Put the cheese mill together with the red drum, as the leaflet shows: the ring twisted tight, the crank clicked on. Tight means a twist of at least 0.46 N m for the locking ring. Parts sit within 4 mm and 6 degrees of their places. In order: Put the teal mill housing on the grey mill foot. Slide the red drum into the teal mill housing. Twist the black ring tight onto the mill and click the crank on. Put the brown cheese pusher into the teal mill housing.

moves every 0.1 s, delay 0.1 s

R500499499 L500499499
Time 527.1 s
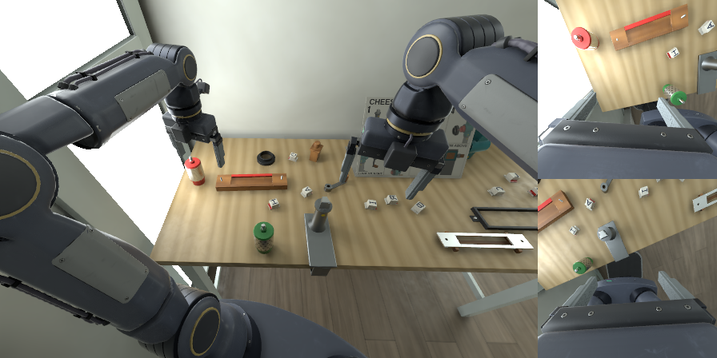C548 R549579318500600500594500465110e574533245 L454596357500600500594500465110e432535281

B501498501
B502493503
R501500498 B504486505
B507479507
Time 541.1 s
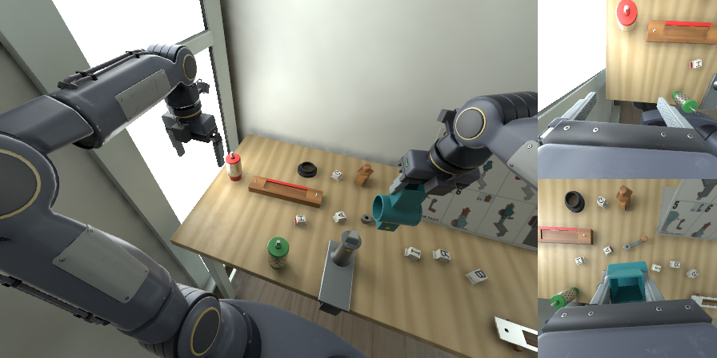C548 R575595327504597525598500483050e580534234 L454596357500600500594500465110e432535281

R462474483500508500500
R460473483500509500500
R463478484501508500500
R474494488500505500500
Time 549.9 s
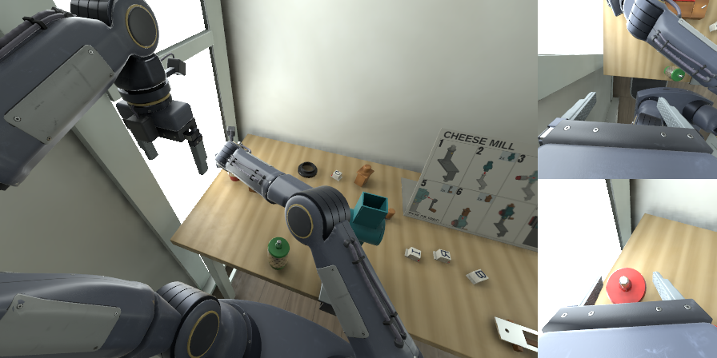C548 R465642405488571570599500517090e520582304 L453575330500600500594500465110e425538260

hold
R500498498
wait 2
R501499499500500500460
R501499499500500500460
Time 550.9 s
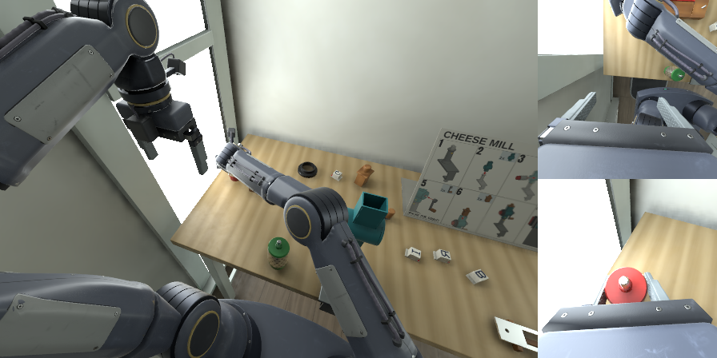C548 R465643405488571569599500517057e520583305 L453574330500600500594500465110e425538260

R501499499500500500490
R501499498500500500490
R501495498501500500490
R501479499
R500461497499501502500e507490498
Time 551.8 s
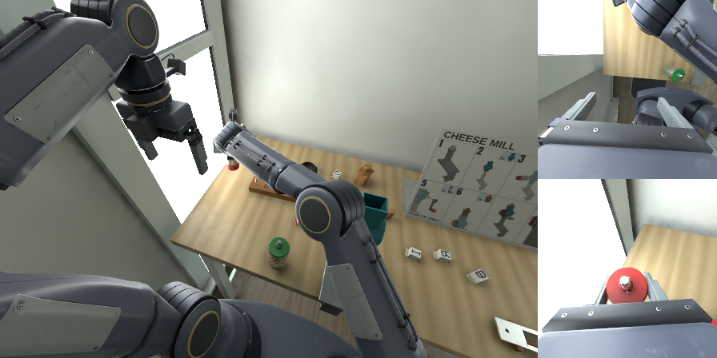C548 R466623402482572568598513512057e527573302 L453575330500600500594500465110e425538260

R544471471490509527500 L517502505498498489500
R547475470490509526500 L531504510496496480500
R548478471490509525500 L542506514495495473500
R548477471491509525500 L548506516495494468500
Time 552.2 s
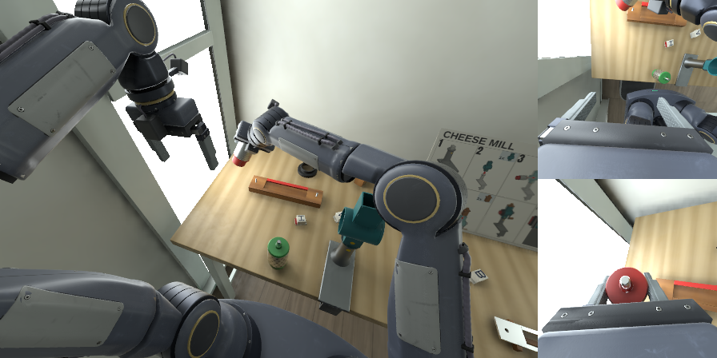C548 R482609390463570561587550495057e553555294 L460576332516599496593484468110e426537262

R548476471491509526500 L551505517495494466500
R548476472490509526500e562497471 L550504517495494465500
R550475472490509526500e561502467 L551503518494493464500
R550475472490509526500e556505464 L550502518494493465500
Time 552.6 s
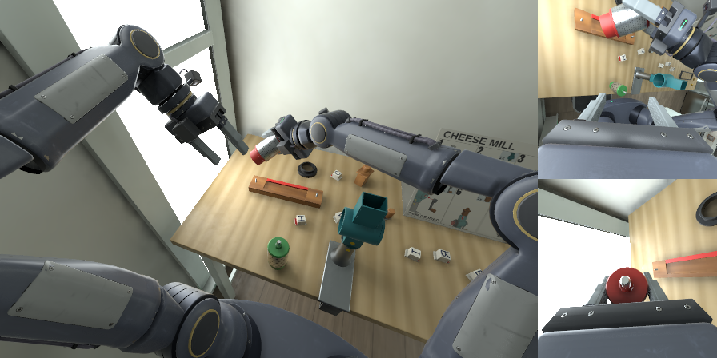C548 R503599378447561559560576476057e580549281 L481578340561579492576439479076e428536268

R550475472490509526500e552508461 L549501519494494465500
R550475472491509526500e548511460 L547501519494494465500
R545477475492508524500e540512462 L545501519495493466500
R539480479493507521500e530511466 L540500518495493469500
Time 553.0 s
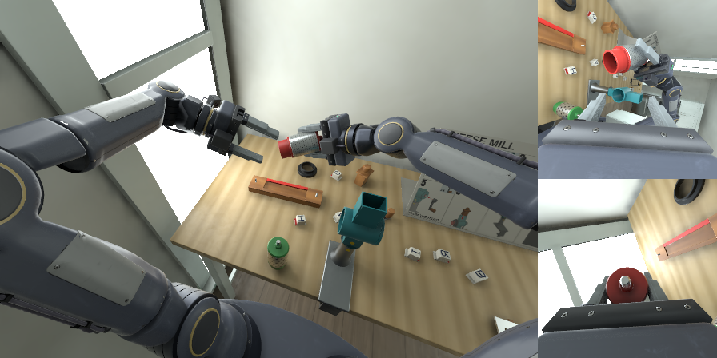C548 R524589367434546559524588458057e601552264 L502579348592537493537407492076e432535279

R527486485495505514500e519509477 L528500514496495477500
R516491491497503508500 L517500508498497485500
R507495495498502505500 L508500503499498492500
R502498498 L503499499
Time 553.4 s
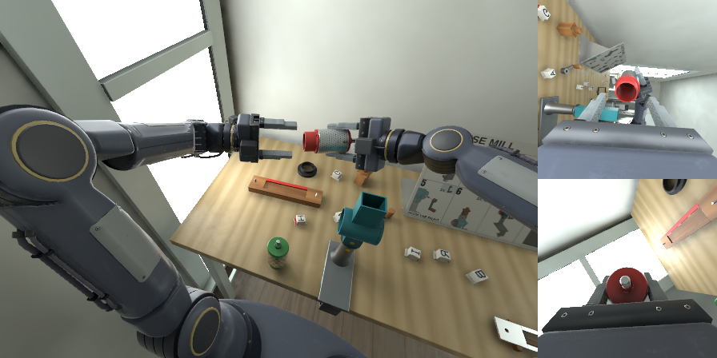C548 R536582360430536562501587451057e610555253 L514579355600503499503400500076e436536292

L501499498
hold
hold
hold
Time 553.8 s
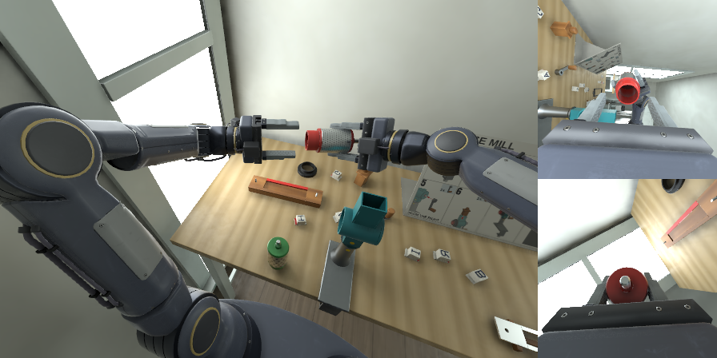C548 R537582360430535562499587450057e611555252 L515579355600500500500400500076e436536293

hold
L499500499
R499500499
L499500499
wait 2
L511499498500501499500
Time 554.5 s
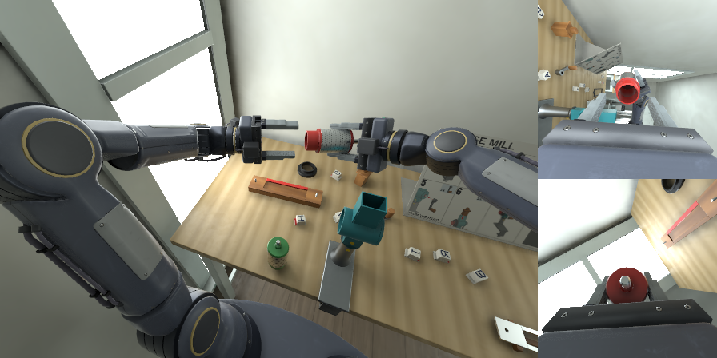C548 R537582360430535562499587450057e611555253 L515580355600501500501400500076e437536293

L522498498
L525498499500501500500
L522498499500502500500
L514498499
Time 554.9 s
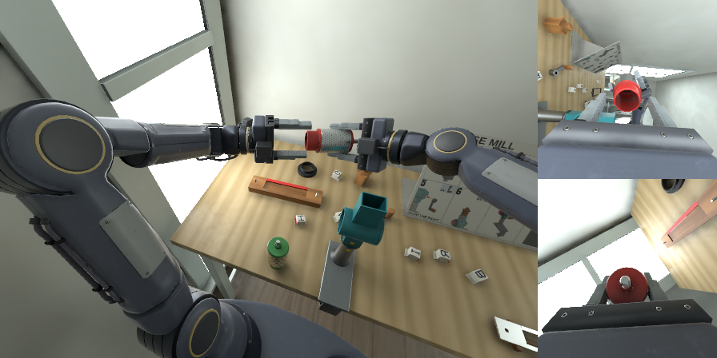C548 R537582360430535562499587450057e611555253 L524579355600500498500400500076e438537295

hold
hold
L499500498500500500460
L499500498500500500460
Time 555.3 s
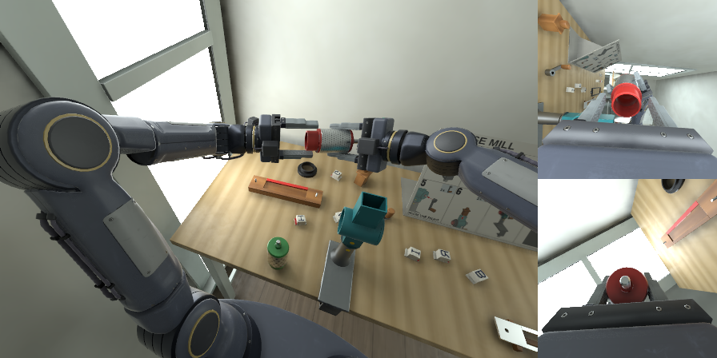C548 R537582360430535562499587450057e611555253 L526579355600500497500400500076e439537297

L499499499501500500460
L500499499501500500460
L500499499500500500460
L500499499500500500490
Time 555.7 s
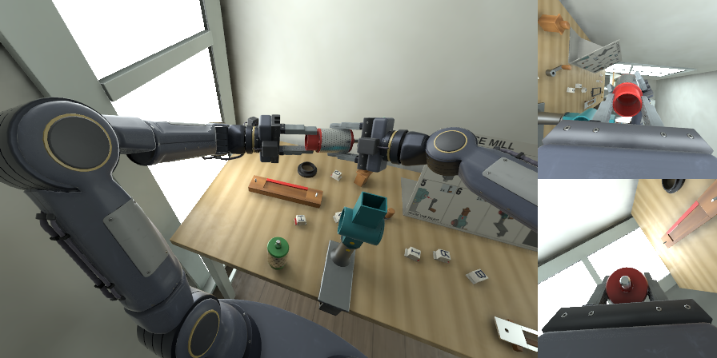C548 R537582360430535562499587450057e611555253 L526579355600500497500400500047e439537297

L500499499500500500490
L500499499500500500490
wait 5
R499499499500499500528
hold
hold
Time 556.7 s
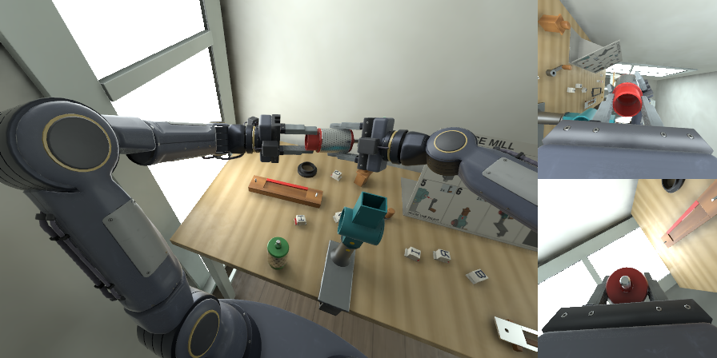C548 R537582360429535562499586450057e611556253 L526579355600500497500400500046e439537297

hold
hold
hold
hold
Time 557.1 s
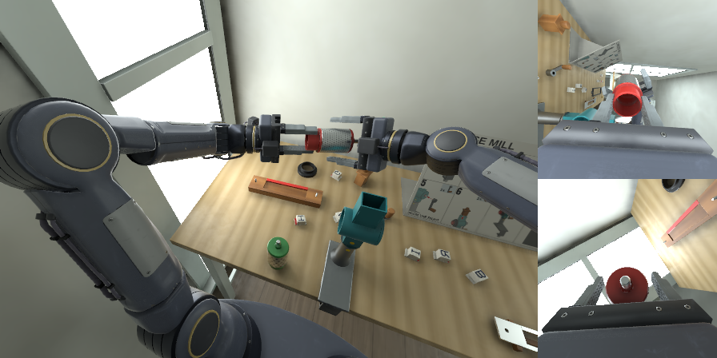C548 R537582360429535561499586450085e611556253 L526579355600500497500400500046e439537297

hold
R507497493 L490500498
R519493483 L473501498
R526499479499497494471 L467511489500503500500
R527516483496492485500 L473528474500510500500
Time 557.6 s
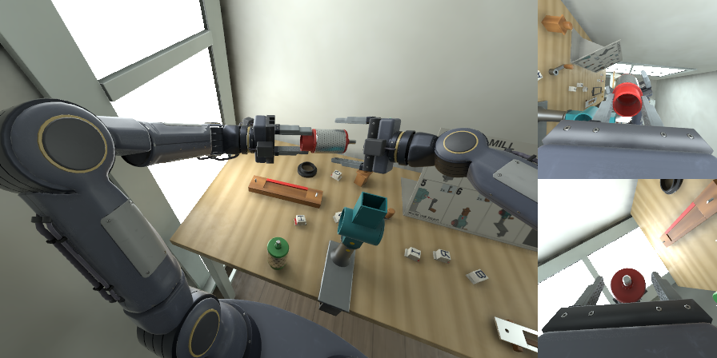C548 R540581357429535561499586450085e612555248 L521580355600500497500400500046e438537295

R527532490493487479500 L482541464500515499500
R526542494492485476500 L488547460500516499500
R525544495492484475500 L496545460500515500500
R525544494492484474500e498506526 L503540463500514500500
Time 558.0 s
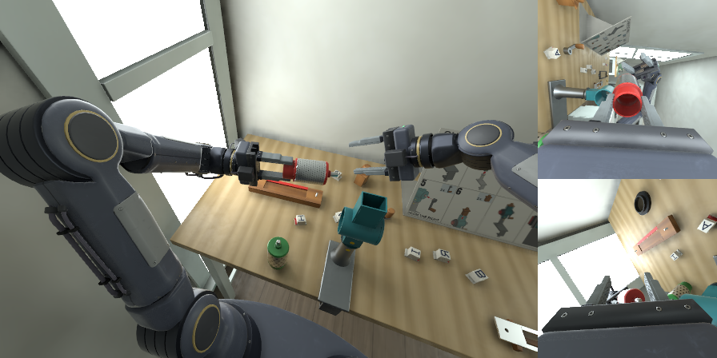C548 R552593352434559546532578446056e611554249 L512595342598500479500400500046e438539302

R527544494492484474500e497507527 L510534470500510500500
R527544495492485474500e495506527 L516524481
R527542495492485474500 L515514489
R527541495492485474500 L508506494
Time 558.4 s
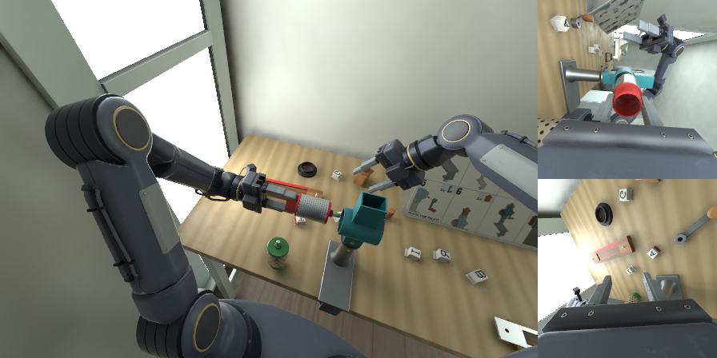C548 R564613350454586523570551450056e609557260 L516610329594499466499400500046e442544312

R527540496493485475500
R526537496493485476500 L500499499
R523531496494488480500
R516522498496492486500
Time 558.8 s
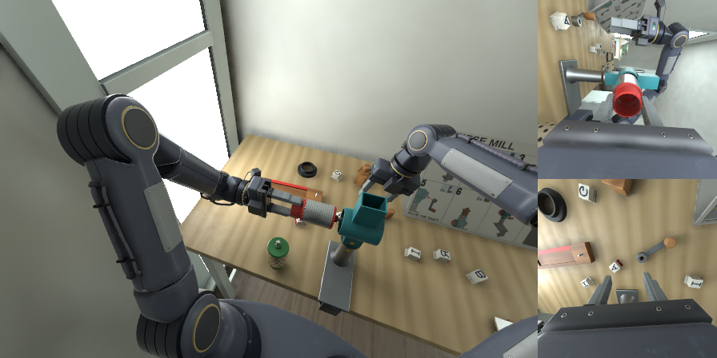C548 R576630348486599505593515465056e605559271 L518612328594500466500400500046e443544313

R509512498498495491500
hold
R500500499
hold
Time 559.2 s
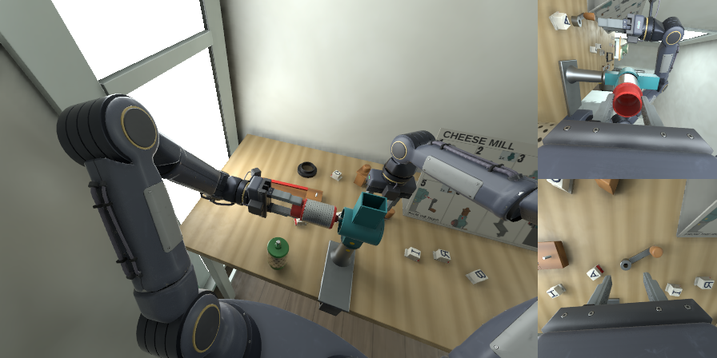C548 R581637348500600500596500473056e603560275 L518612328594500466500400500046e443544313

hold
L506499496
L512499493501501499500
L514499493
L511499495500500500500
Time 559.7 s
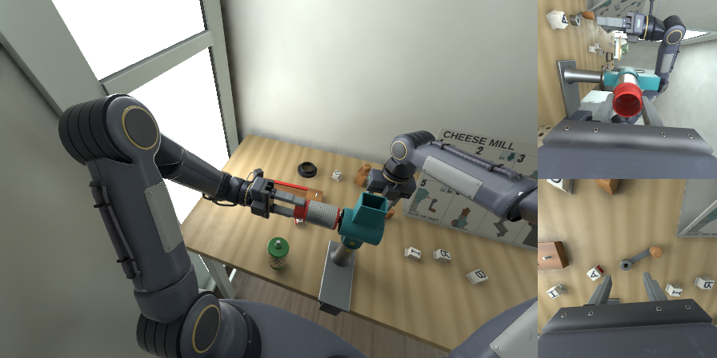C548 R581637348500600500596500473056e603560275 L521612327594499466499400500046e444544314

L506499496
hold
hold
hold
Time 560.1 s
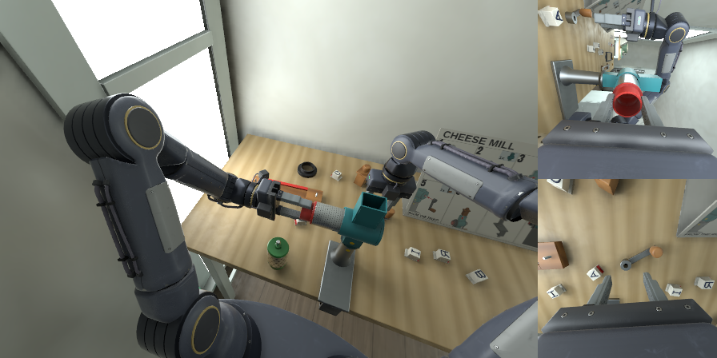C548 R581637348500600500596500473056e603560275 L524612326594499466499400500046e445544314

L507499497
L515499494
L522499491
L525499490
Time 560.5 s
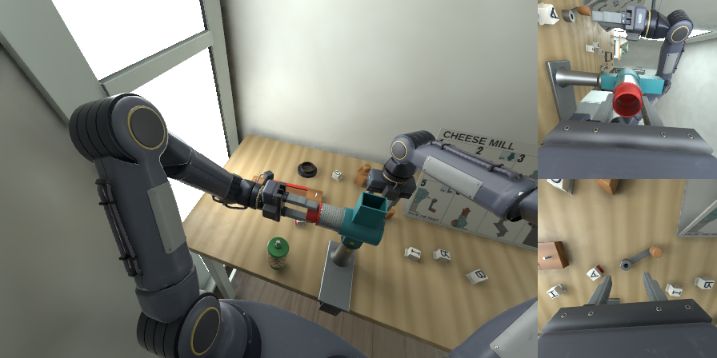C548 R581637348500600500596500473056e603560275 L528612324594500465500400500046e446544314

L525499489
L523500490
L517499493
L511499495
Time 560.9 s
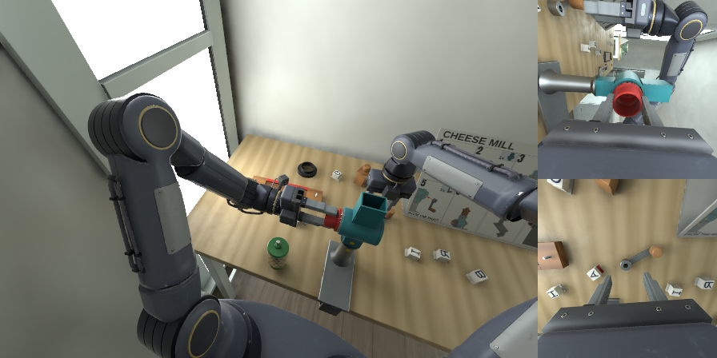C548 R581637348500600500596500473056e603560275 L539612320594500465499400500046e451545316

L507500496
hold
hold
L502499498501500500500
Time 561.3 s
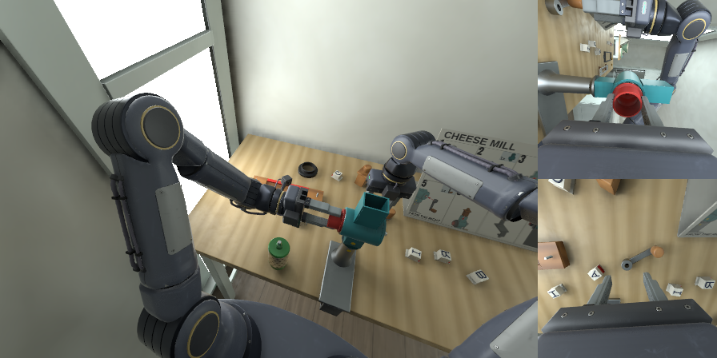C548 R581637348500600500596500473056e604560275 L540612320594500465500400500046e452545316

L499499499501501501500
hold
L500499499
L501499498
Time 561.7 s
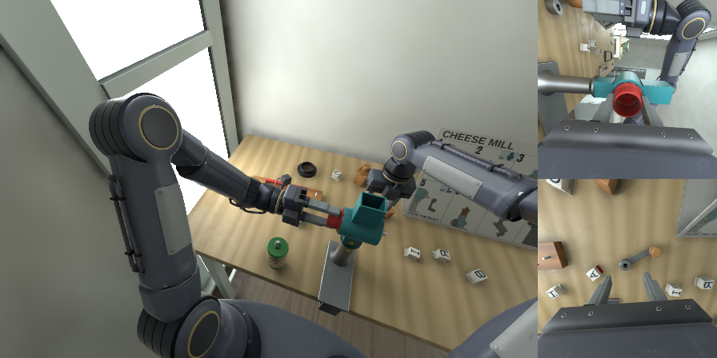C548 R581637348500600500596500473056e603560275 L539611320594501465500400499046e451545316

L502499498
L502499498
L502500498
L502500498
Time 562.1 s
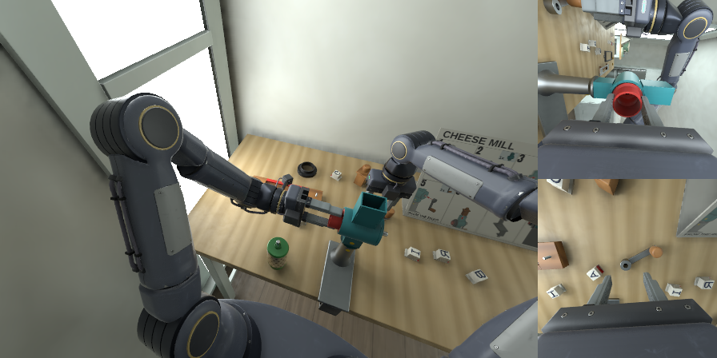C548 R581637348500600500596500473056e603560275 L541611320593501465501400499046e452545316

hold
hold
L500499498500500500524
hold
hold
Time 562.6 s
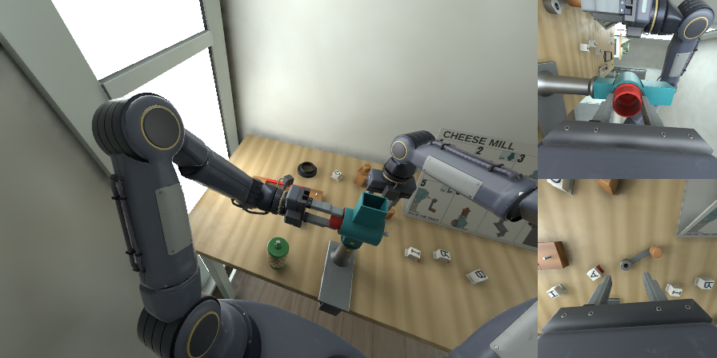C548 R581637348500600500596500473056e603560275 L541611320594501465500400499046e452545316

hold
hold
hold
L497500501
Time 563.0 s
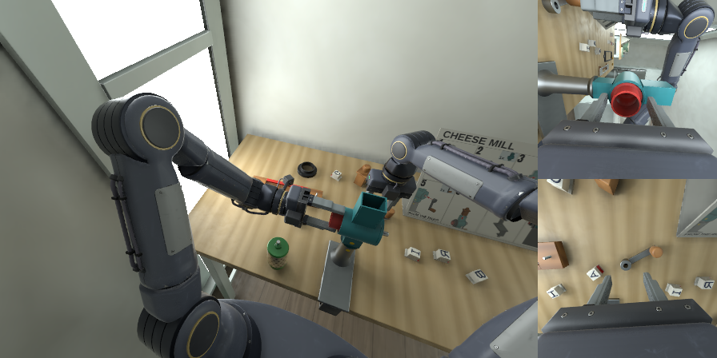C548 R581637348500600500596500473056e603560275 L541611319594501465500400499070e452545316

L484500508
L472500518502500503500
L479505536508500512500
L495511550515501522510e507493490
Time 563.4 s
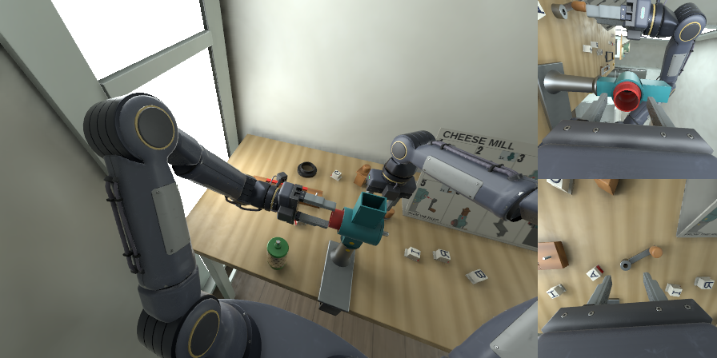C548 R581637348500600500596500473056e603560275 L535612324594503465502400498070e449544315

L503518558518501527500e518496497
L505524560519501528500
L505528561519500528500
L504528560519500528500
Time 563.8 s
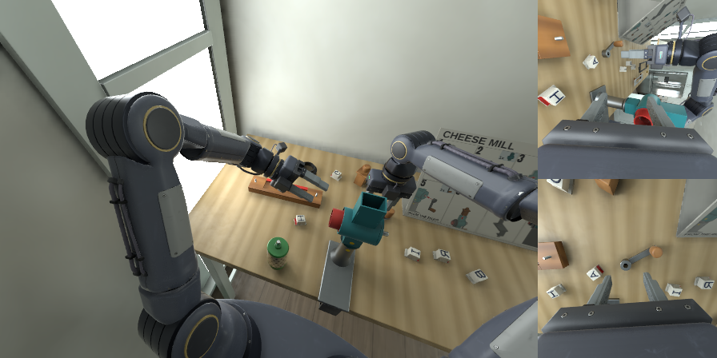C548 R581637348500600500596500473056e603560275 L534619348584544469537411474076e455543314

L503527560519500528500
L503526561519501527500
L503526561519501527500e554523513
L503526562519500528500
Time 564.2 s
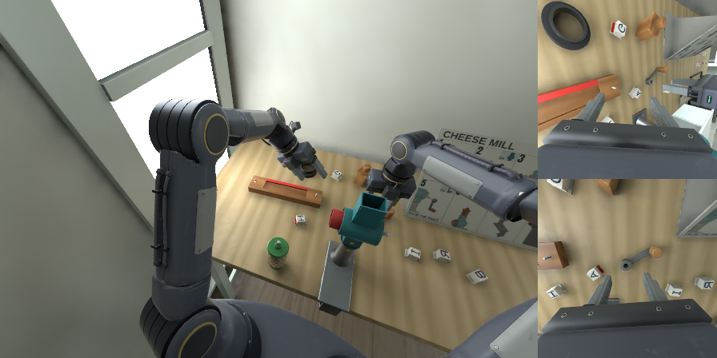C548 R581637348500600500596500473056e603560275 L536631375558580486567443453080e471548320

L503523557518500526500
L501520552517501524500
L500515537512501517500
L501510523508500511500
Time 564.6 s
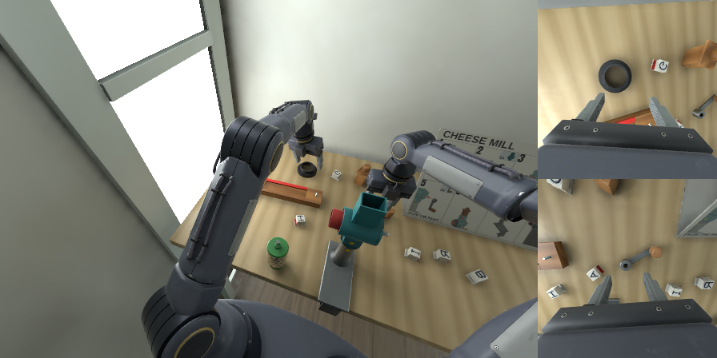C548 R581637348500600500596500473056e603560274 L536641400523597509581486443080e493562325

L499505511504500506500
L500502503
hold
L499500499
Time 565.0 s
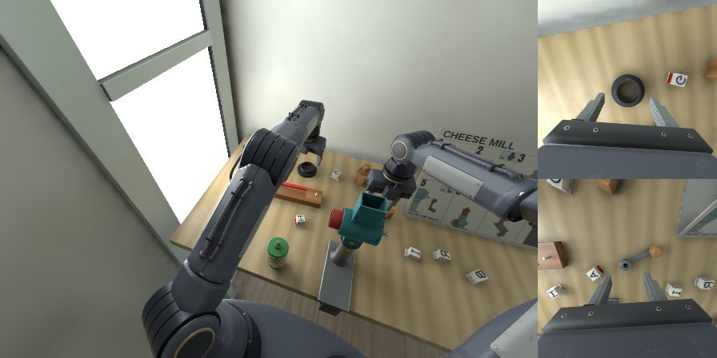C548 R581637348500600500596500473056e603560274 L537643407512598516581500442080e498569327

hold
hold
hold
R498512500e504509506 L501511500501500500500
R497526500 L503522501
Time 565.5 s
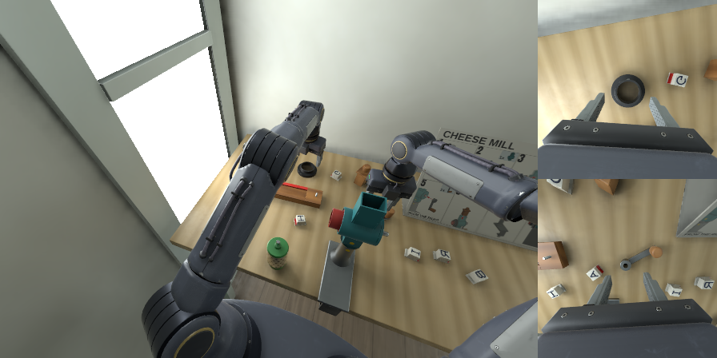C548 R581637348500600500596500473056e603560274 L537644407512598516581500442080e498569327

R497533500 L503527501501499500500
R497531500500501500500 L501522501
R498529499 L500513499
R499524499500500500500
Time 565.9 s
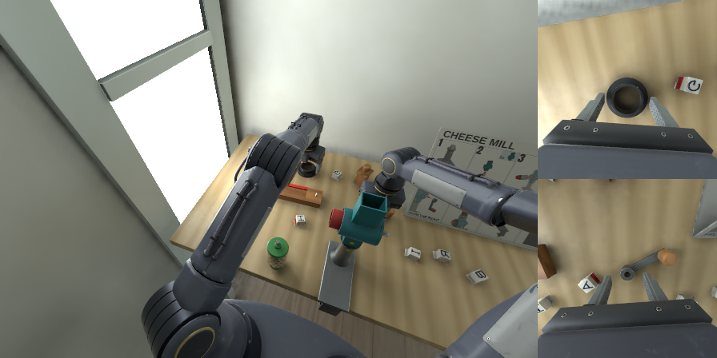C548 R580651348500600500596500472056e605565278 L538654408512598517582500443080e500573329

R500515499
hold
R499499499
hold
hold
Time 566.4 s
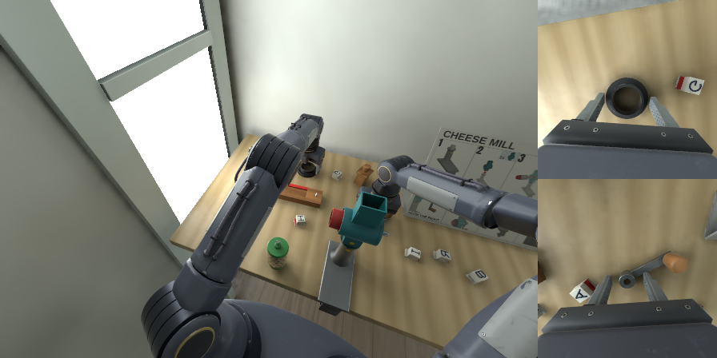C548 R580657348500600500596500473056e605568280 L538655408512598518582500443080e500573329

hold
L499499500
R499499500
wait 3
R499499499500500500460 L499499499500500500460
R499499499500500500460 L499499499500500500460
R499499499500500500460 L499499499500500500460
hold
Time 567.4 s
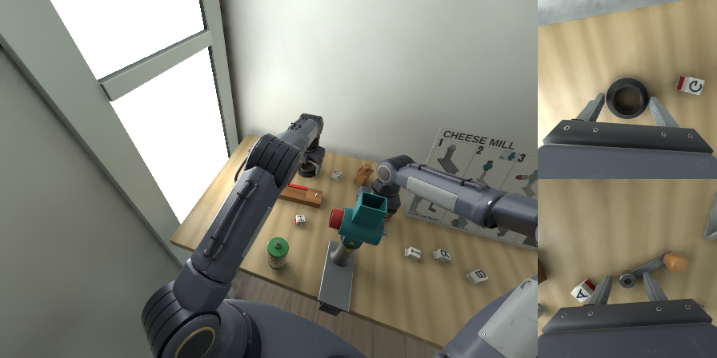C548 R579656348500600500596500473056e605568280 L538655408512598517582500443080e500573329

hold
R500499499500500500460 L499499500500500500460
R500499499500500500471 L499499500500500500460
L499499499500500500490
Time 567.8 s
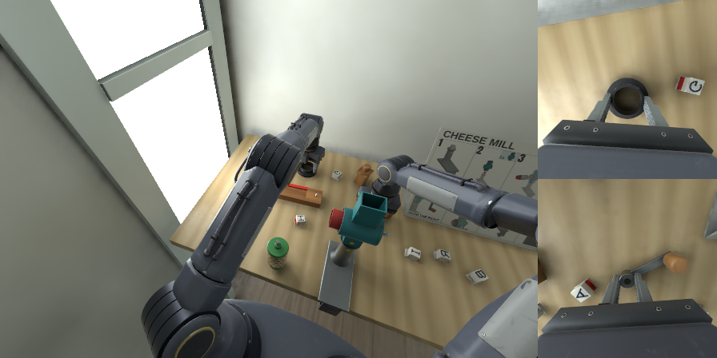C548 R580656348500600500596500473025e605568280 L538654408512598517582500443057e500573329

R499490500 L499489498500500500490
R499474499 L498470497500500500490
R498460498501501504500e502490488 L496459493498495498500
R496454497501503511500 L494460486492486496500
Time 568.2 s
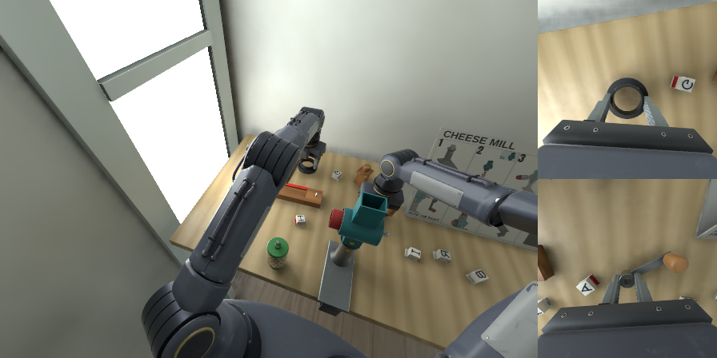C548 R579649348499600500596501473025e605565279 L537647407512598517582500443057e499571328

R495456494502505520500 L492468481487478494500
R494461491503506526500 L490475478484474493500
R495467485503507530500 L490477475483472492500e490489497
R495474477503507532500 L490477474483471492500
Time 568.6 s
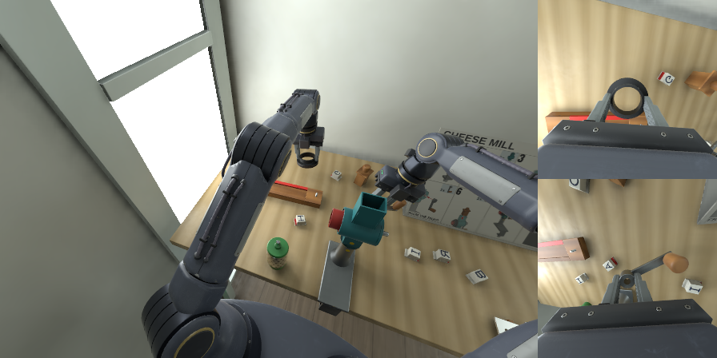C548 R577631345468594505588532466025e610563268 L534634399518598502596483476057e495564326

R496481470503507531500e527513457 L491478474483471493500
R497484466503508531500e527516454 L491479474483471493500
R498485464503507531500e523518453 L492481473482472494500
R499485463503507531500e520522453 L493483473480473496500
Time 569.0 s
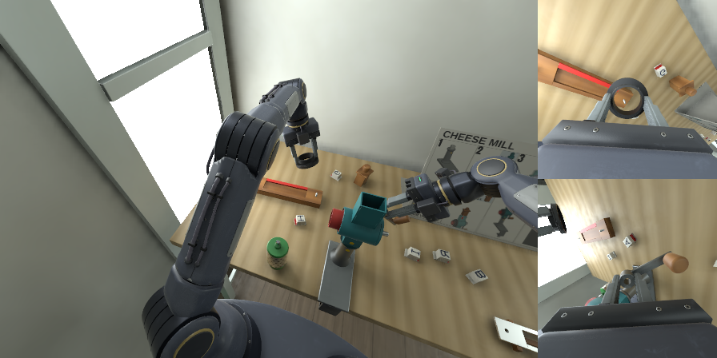C548 R576623333430569515560569460025e621567249 L530624388530594488593473524057e489557322

R499485464503507531500e518526454 L494485474478474497500
R500484463503507531500e516530453 L495485473477474498500
R500483465503507530500 L495486472478475498500
R500483466503507531500 L496487471477474498500
